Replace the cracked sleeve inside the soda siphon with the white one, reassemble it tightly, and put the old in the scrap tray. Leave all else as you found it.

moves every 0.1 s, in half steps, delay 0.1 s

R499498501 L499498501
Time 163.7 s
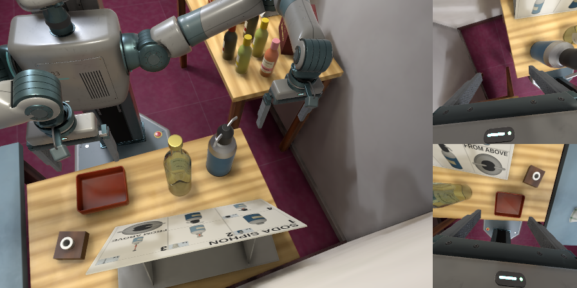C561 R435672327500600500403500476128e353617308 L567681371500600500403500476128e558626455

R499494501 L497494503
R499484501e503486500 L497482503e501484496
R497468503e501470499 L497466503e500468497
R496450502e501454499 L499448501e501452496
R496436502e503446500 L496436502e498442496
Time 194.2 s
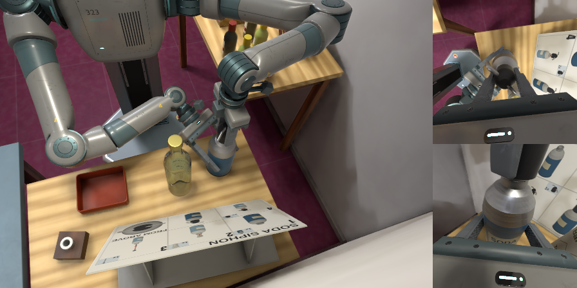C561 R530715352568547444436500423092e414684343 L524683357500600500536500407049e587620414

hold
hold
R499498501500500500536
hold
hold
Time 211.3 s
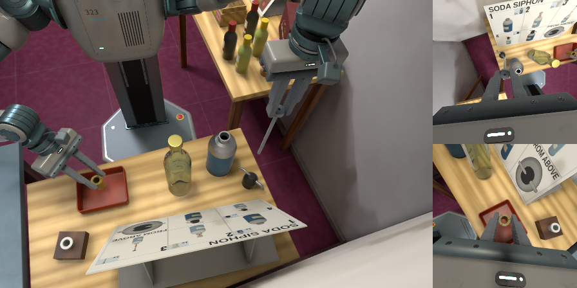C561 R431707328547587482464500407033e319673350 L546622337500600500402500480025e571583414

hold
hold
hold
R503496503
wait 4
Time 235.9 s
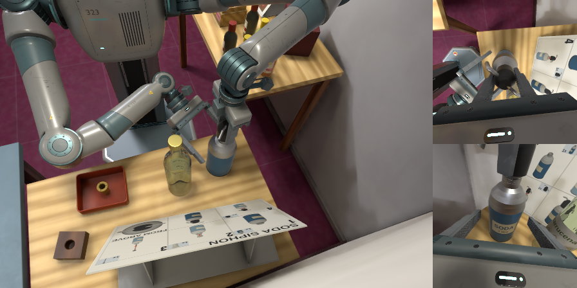C561 R522709359568547444436500423128e413678340 L524681357500600500540500408049e580595418

R543526466500500500492e507504504 L497514503
R528518476e504506504 L499506501
R518510487e503504503
R508504494
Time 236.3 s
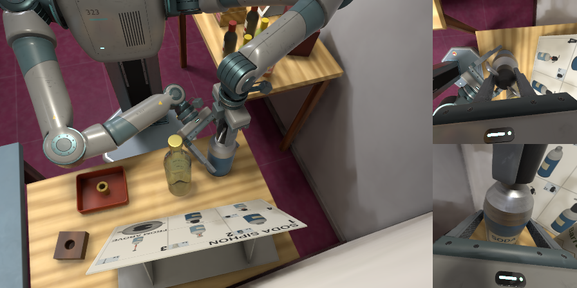C561 R529714353568547444436500423115e415679341 L524684357500600500540500408049e581597417

hold
hold
hold
R499498501500498497460
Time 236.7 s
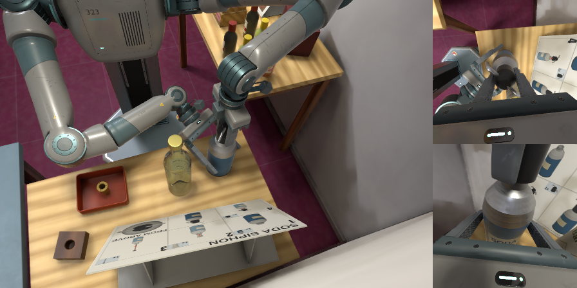C561 R530715352568547444436500423115e415679342 L524684357500600500540500408049e581597417

R497498500499498499460
R497498500500500500460
R497498500500500500490
R497498500500500500490
R497498500500500500490
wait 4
L497500500500516500500
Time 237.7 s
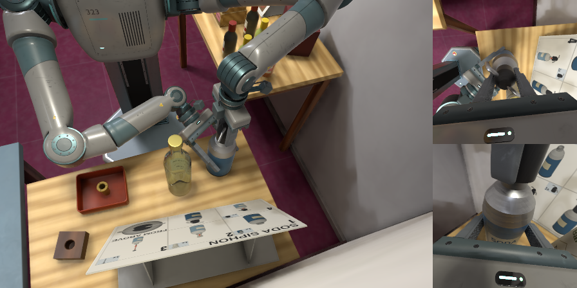C561 R530715352568547444437500423092e415679342 L524684357500600500540500408049e581597417

L497502500500538500500e498502496
L499502501500572500500
L499502501500602500500
L499502501500622500500
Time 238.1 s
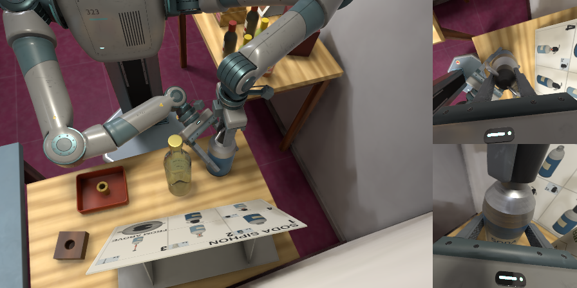C561 R530715352568547444437500423092e415679342 L524684357500600500516500401049e581597417

L499502501501632499500e508526491
L497502503500634500500
L497500503500636500500
L497500503500636500500e505524494
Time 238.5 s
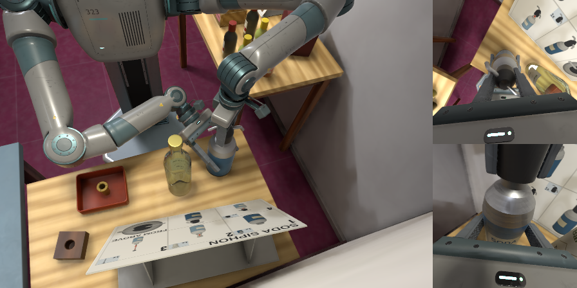C561 R530715352568547444437500423092e415679342 L524684357500600500444500417049e583601416

L497500503500636500500
L497500503500636500500
L497500503500636500500e505522494
L497500503500636500500
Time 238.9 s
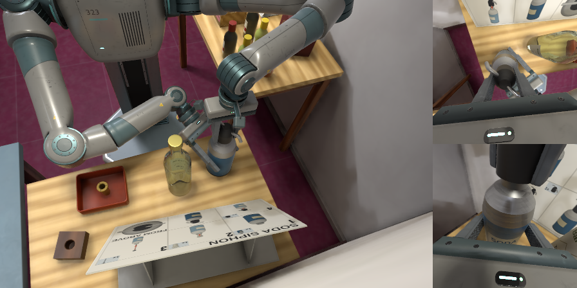C561 R530715352568547444436500423092e415679342 L524684357500600500402500482049e584605416

L499500504500636500500
L500500503500634500500e504522496
L500500503500634500500
L500500503500634500500
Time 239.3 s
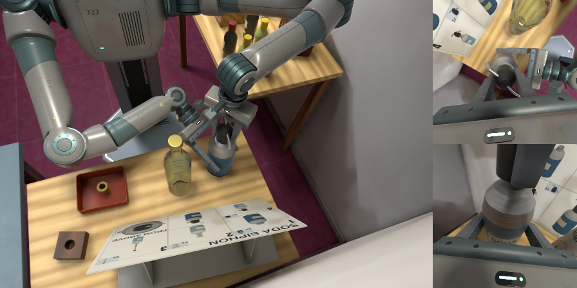C561 R530715352568547444437500423092e415679342 L524684357500600500418500557049e585609415

L500500503500636500500e504520496
L499500501500636500500
L499500501500636500500
L499500501499634499500e501516496
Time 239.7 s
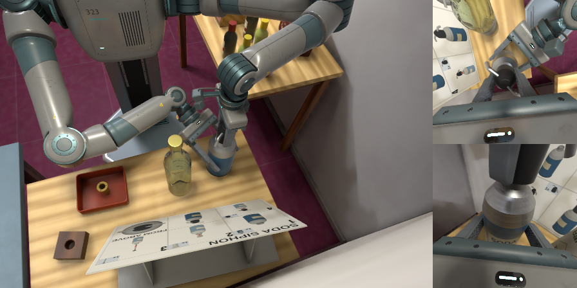C561 R530715352568547444437500423092e415679342 L524684357500600500483500599049e586612415

L500500503500634500500
L500500503500634500500
L500500500500634500500e503516497
L499500501500634500500
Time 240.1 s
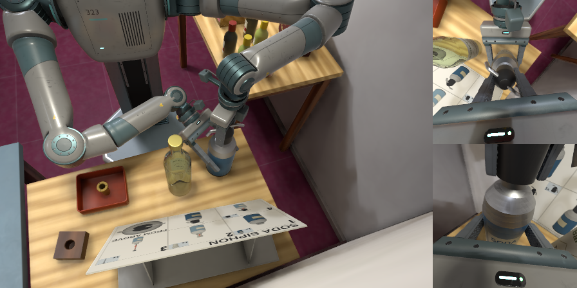C561 R530715352568547444437500423092e415679342 L524684357500600500558500582049e586614415

L499500501500634500500
L499500501500636500500
L500500500500634500500e501516496
L500498500500630500500
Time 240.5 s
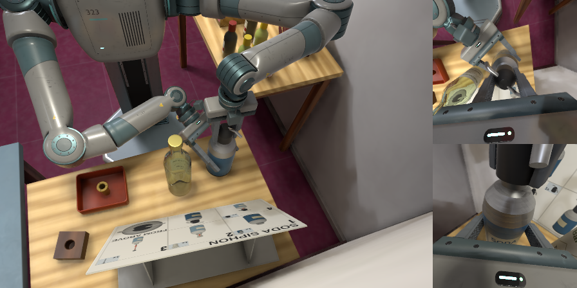C561 R530715352568547444437500423092e415679341 L524684357500600500599500516049e587617414

L499498501500622500500
L499498501500598500500
L499498501500570500500
L499498501500538500500e497498497
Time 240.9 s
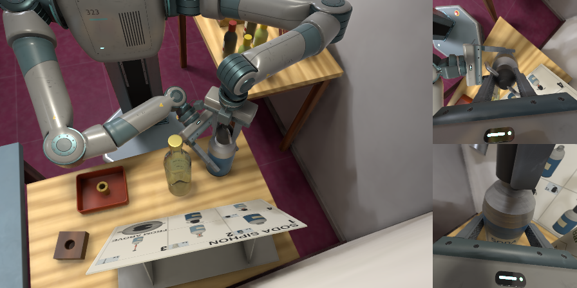C561 R530715352568547444437500423092e415679341 L524685357500600500588500452049e587620414

hold
hold
hold
hold
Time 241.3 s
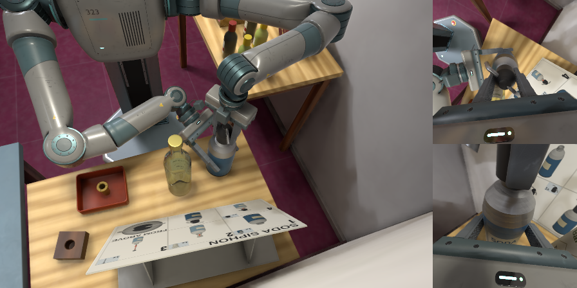C561 R530715352568547444437500423092e415679342 L524685357500600500582500442049e587619414

L497498500501502499520
hold
hold
L497498503499500499500
L497488503499488499505
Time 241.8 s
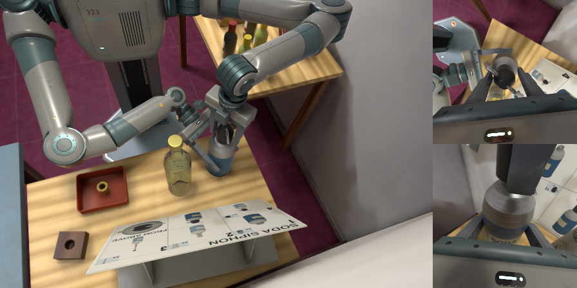C561 R530715352568547444437500423092e415679342 L524685357500600501581500441069e587619413

L497466503499468499500
L497436500500438500511
L496406499500406500500
L494404500499382501500e486444506
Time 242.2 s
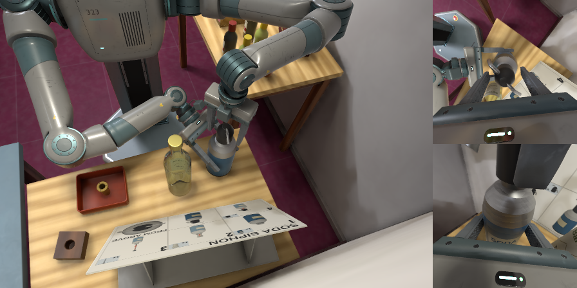C561 R530715352568547444437500423092e415679342 L524680357501600500589499455085e586617414

L496424502500370500500e488448507
L496456502500366500500e489456509
L497478500500366500500e492468506
L497492500500364500503e495476506
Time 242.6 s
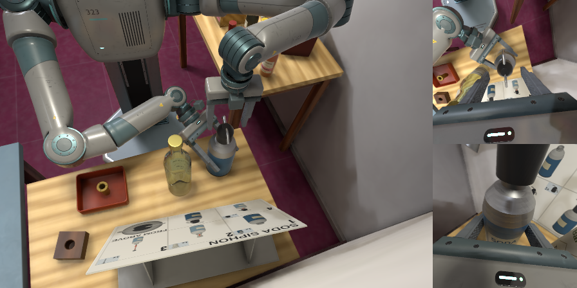C561 R530715352568547444437500423092e415679342 L524667357500600500597500525085e585608415

L499496501499364499500e495478506
L497498503499364499500
L497498503500366500500e493478504
L496498502500366500500
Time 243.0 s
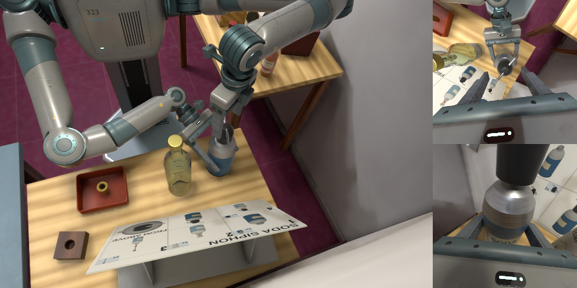C561 R530715352568547444437500423092e415679342 L524666357501600500550500586088e584603417

L499498501500364500500e492474506
L497498500500364500500
L497498500499364499500
L496498502500366500500e489472506
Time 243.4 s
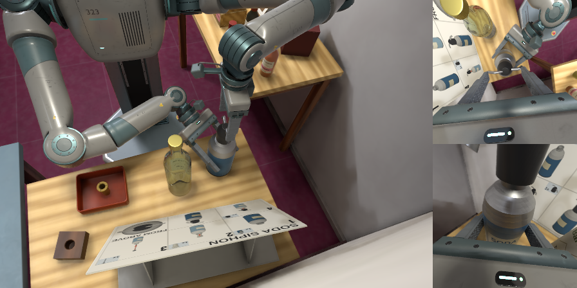C561 R530715352568547444437500423092e415679342 L524666357500600500474500597088e582599418

L497498503500366500500
L497496503500364500500
L499498501499364499500e489472506
L499510501499368499495
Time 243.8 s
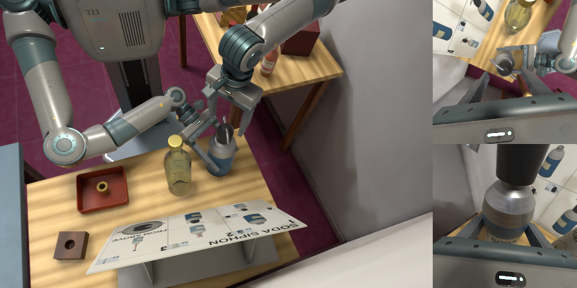C561 R530715352568547444437500423092e415679342 L524666357500600500413500549088e581594419

L497532500500374500500
L496558502500384500494e494498492
L497582500500396500500e495506485
L497584503499414499500
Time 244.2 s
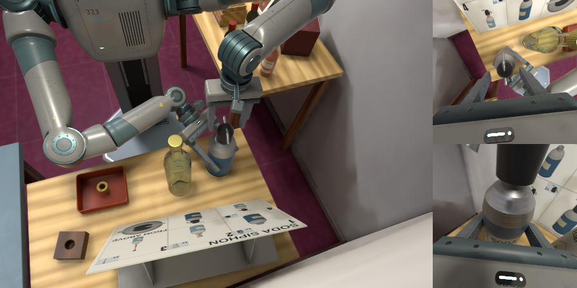C561 R530715352568547444437500423092e415679342 L524671357501600500403501477078e579592419

L497568503500438500500
L497542503499460501500e508528488
Le510524493
L499506501497492500460
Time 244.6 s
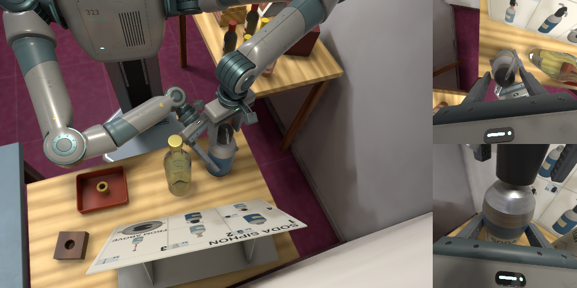C561 R530715352568547444437500423092e415679342 L524683357501600501421501439078e579594417

L499500501500498500460
L497498500500500500460
L497498500500500500490
L497498500500510500490
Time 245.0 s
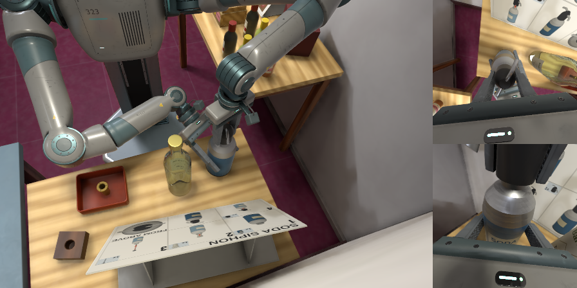C561 R530715352568547444437500423092e414679342 L524684357500600500423500436049e580595417

L497498500500526500490
L497498500500554500500
L499498501500586500500e506518497
L499498501500612500500
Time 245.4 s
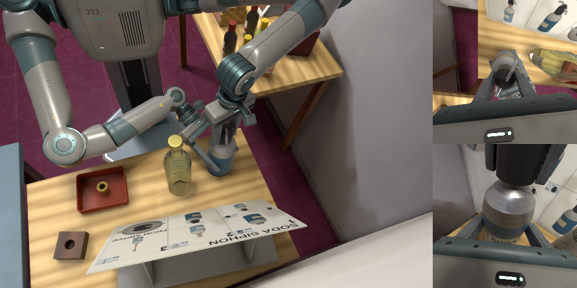C561 R530715352568547444437500423092e414679342 L524684357500600500415500447049e581596417

L497498503500626500500
L496498502500632500500e508526494
L497498500501632499500
L497498500501634499500
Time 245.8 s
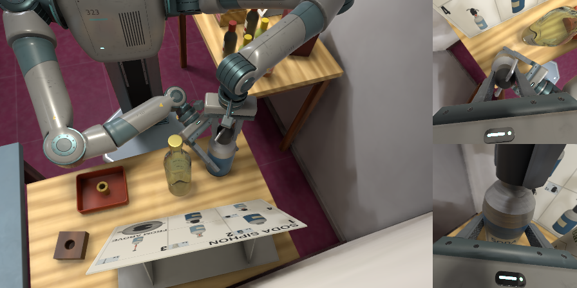C561 R530715352568547444437500423092e415679341 L524684357500600500401500513049e582600416

L497498500501634499500e507522493
L499498501500634500500
L497498503500634500500e504518496
L497498503500634500500
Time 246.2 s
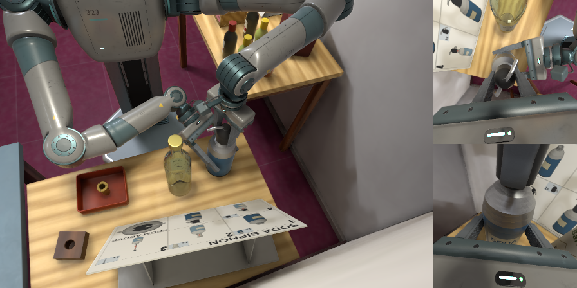C561 R530715352568547444437500423092e414679341 L524684357500600500439500579049e583604416

L497498503500634500500
L497498500501634499500e504520493
L497498500501634499500
L496498502501634499500e503512494
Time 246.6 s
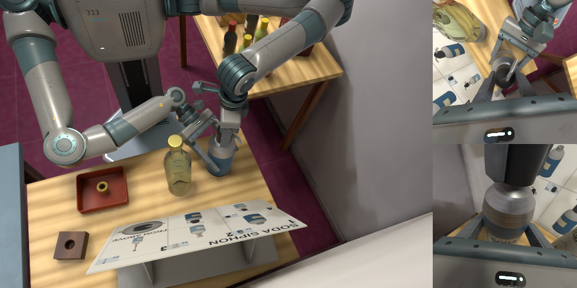C561 R530715352568547444437500423092e415679341 L524685357500600500513500599049e585608415

L497498503500634500500
L497498503500634500500
R499498501 L499498501500634500500e504518496
L499498501500634500500
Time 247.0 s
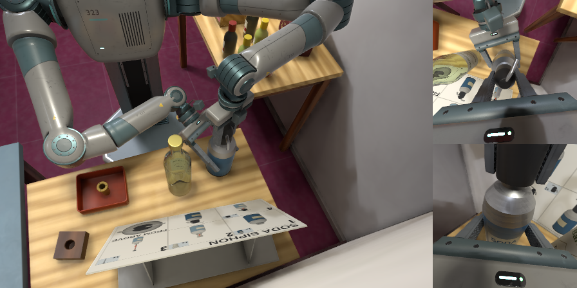C561 R530715352568547444437500423092e415679342 L524685357500600500579500561049e585611415

L496498502499634499500
L496498502499632499500e501514496
L497498500500626500500
L497498500500610500500
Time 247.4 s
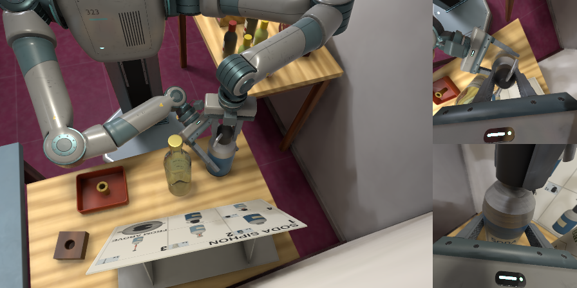C561 R530715352568547444437500423092e415679342 L524685357500600500599500488049e586614414

L499498501500582500500
L497498503499552499500
L499498501499526499500
hold
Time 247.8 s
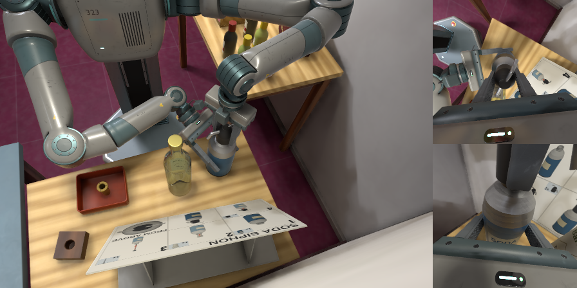C561 R530715352568547444437500423092e415679342 L524685357500600500579500439049e586616414

hold
hold
L497498500500500500519
hold
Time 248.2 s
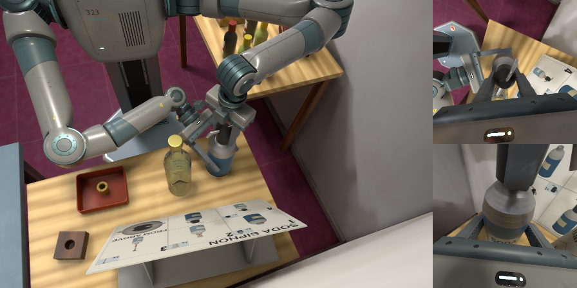C561 R530715352568547444437500423092e415679342 L524685357500600500576500435049e586616414

hold
L497498503
L497494503499500499506
L497474503499494499500
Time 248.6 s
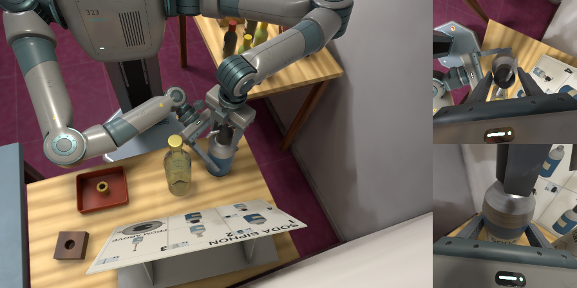C561 R530715352568547444437500423092e415679342 L524685357500600500576500435074e586616414

L497448503499486499511e493474502
L497416500500472500500e489454506
L497398500500454500500e488442510
L496414502500426500500e486450506
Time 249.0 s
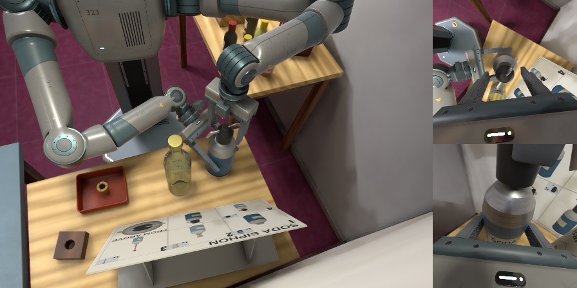C561 R530715352568547444437500423092e415679341 L524676357500600500582500443085e586612415

L497446503500398500500e489460506
L497476503500378500500e490470505
L499490501500366500500e492472506
L499496501500362500500e492474506
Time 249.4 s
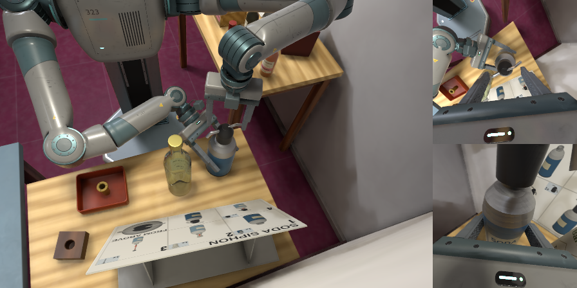C561 R530715352568547444437500423092e415679342 L524667357500600500600500498085e584604416

L499498501500360500500
L496498502499360499500
L496498502499360499500e492478503
L496498502499360499500
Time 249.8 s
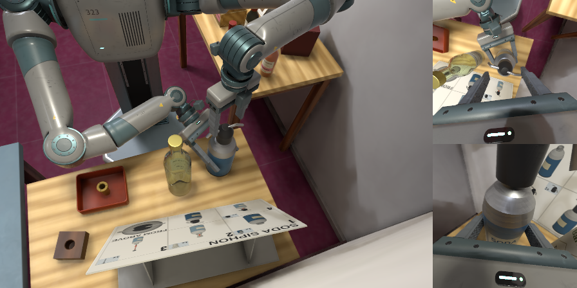C561 R530715352568547444437500423092e415679342 L524667357500600500569500572085e583600418

L499498501500360500500e489470506
L499498501500360500500
L499496501500360500500e488468507
L499496501500360500500
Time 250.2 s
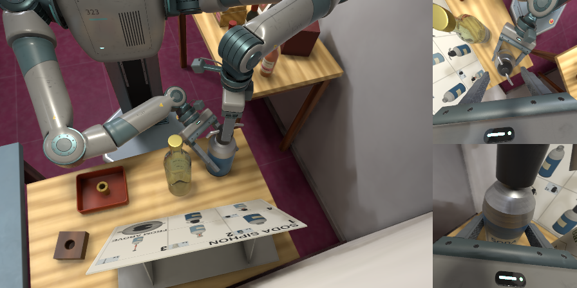C561 R530715352568547444437500423092e415679342 L524667357500600500495500600085e581595419

L497498503500360500500e485470505
L497498503500360500500
L496498502499360499500e482466505
L497498500499360499500
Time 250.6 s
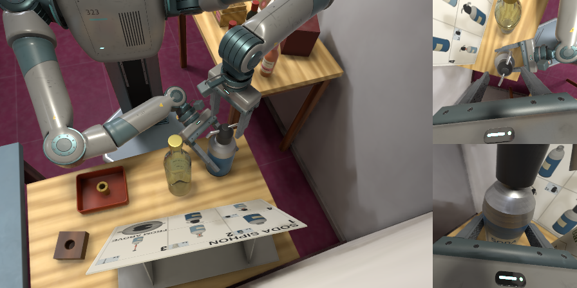C561 R530715352568547444437500423092e415679342 L524667357500600500423500564085e579590421

L497496500499360499500e478460506
L497498503500360500500
L497498503500360500500e475460507
L499498501499360501500
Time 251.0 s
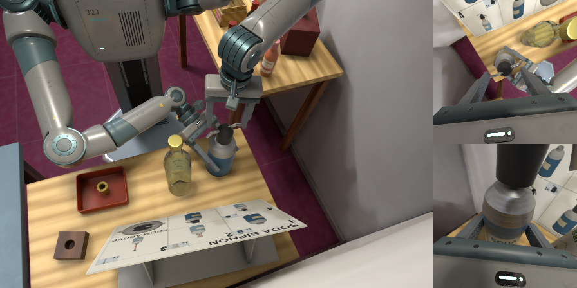C561 R530715352568547444437500423092e415679342 L524667357501600500401501488085e576584422

L499496501499360499500e472456507
L499496501499360499500
L496500502500362500500
L496518502500368500500e494498492
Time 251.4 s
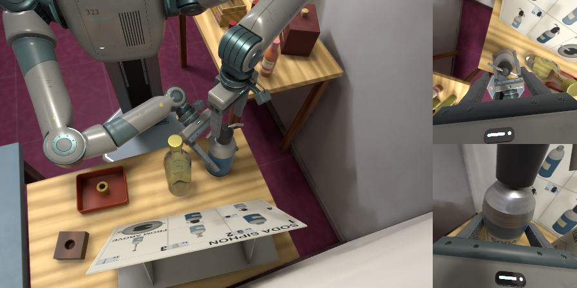C561 R530715352568547444437500423092e415679342 L524667357501600500441501419085e571576424

L499538501500376500493e523542481
L499566501499386499500e543578469
L499586501497398500492e548594463
L497582503497420500500e533576468
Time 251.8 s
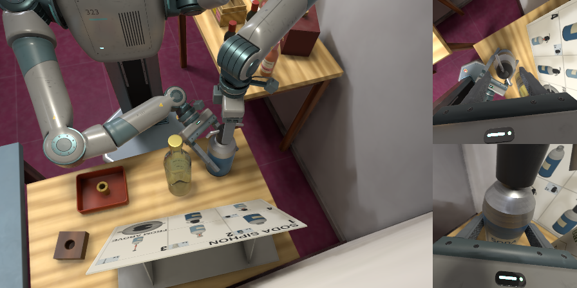C561 R530715352568547444437500423092e415679342 L524674357501600500509500400075e573580421

L497562503499442501500
L497534503500468500500
L499514501500486500460
L497502500500496500460
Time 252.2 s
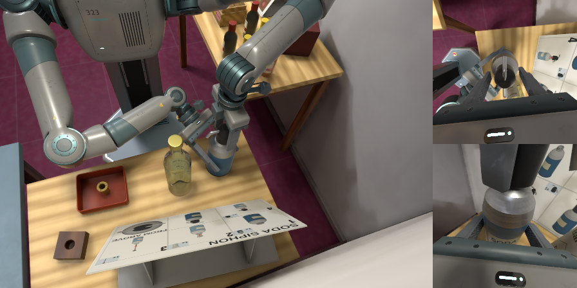C561 R530715352568547444437500423092e415679341 L524685357500600500540500409061e577589417

L497498500500498500460
L497498500500500500490
L497498500500500500490
L499500501500500500490
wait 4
L497500500500518500500
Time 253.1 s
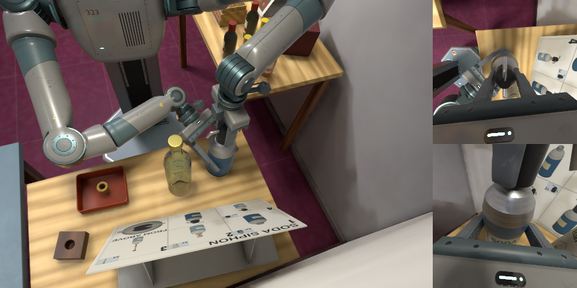C561 R530715352568547444437500423092e415679342 L524685357500600500541500409049e577590417

L497500500500540500500
L496500502500576500500e520540494
L497500500500604500500
L499500501500626500500
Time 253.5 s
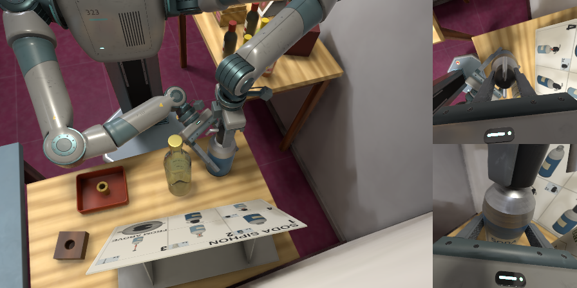C561 R530715352568547444437500423092e415679342 L524685357501600500516500401049e578592417

L499500501500634500500
L496500502500638500500
L497500500500638500500e510530493
L497500500500638500500
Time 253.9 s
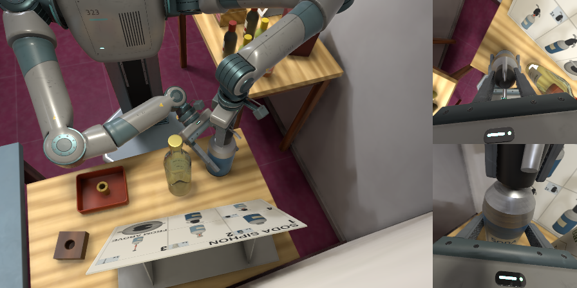C561 R530715352568547444437500423092e415679342 L524685357501600500442500418049e582599416

L497500500500638500500
L497500500500640500500e507526493
L497500500501640499500
L497500500501640499500
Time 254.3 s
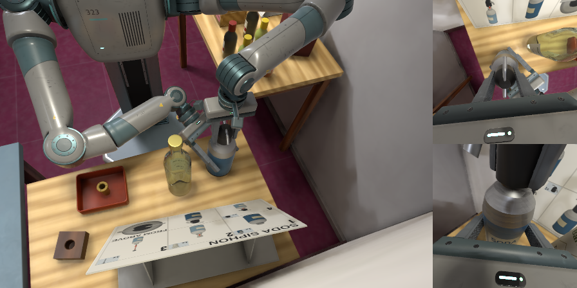C561 R530715352568547444437500423092e415679342 L524685357500600500401500486049e583603416

L496500502501638499500e505520494
L499500501500636500500
L497500503500632500500
L499500501501620499500e503516494
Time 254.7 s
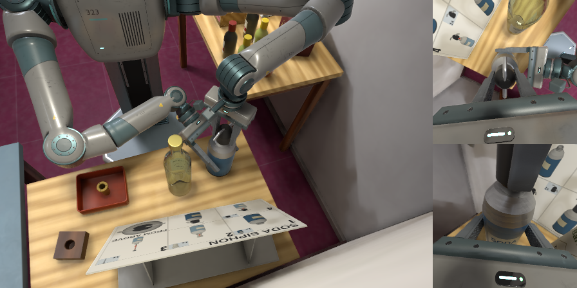C561 R530715352568547444436500423092e414679342 L524685357500600500421500561049e584607415

L497500500501604499500
L497500500501580499500
L496500502500562497500
L497500503500550497500
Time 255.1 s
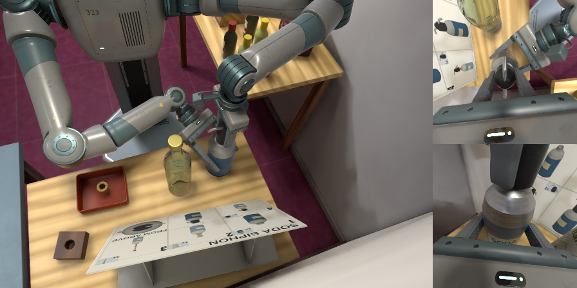C561 R530715352568547444436500423092e414679341 L524685357500600500468500595049e585610415

L497500503499546499500
L499500501500544500500e498504496
L497500500501544499500
L497500500500544497500
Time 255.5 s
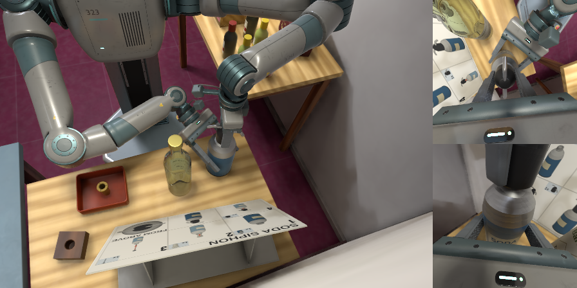C561 R530715352568547444436500423092e415679342 L524685357500600500495500600049e586611415

L496500502500544497500
L497500500499546499500
L499500501499546499500
L499500501499546499500
